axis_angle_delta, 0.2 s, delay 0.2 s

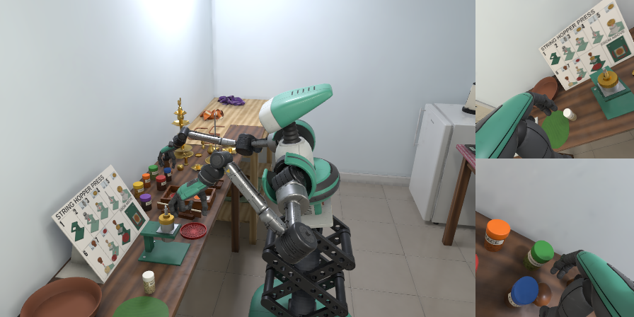R 740 -375 849, 1 0 -100, 97 -23 1, 55, tips 15 12 125, 24 82 125, 6 81 125, -10 40 66, -21 39 60. L 372 416 1072, 1 0 -100, -98 -19 -1, 77, tips 15 -1 124, 24 -93 126, 6 -93 126, -10 -41 66, -21 -40 59. Base. Camera 33 1463 1748, 16 -90 -41, -99 -17 0

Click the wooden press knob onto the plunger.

right position: 0.0 -0.1 -3.1; gripper: 5.5; thumb: 0.0 0.0 0.0; index: 0.0 -0.1 0.0; middle: 0.0 0.0 0.0; ring: 0.0 0.0 0.0; little: 0.0 0.0 0.0
left position: 0.0 0.0 0.0; thumb: 0.0 0.0 0.0; index: 0.0 -0.1 0.0; middle: 0.0 0.0 0.0; ring: 0.0 0.0 -0.1; little: -0.1 0.0 -0.1
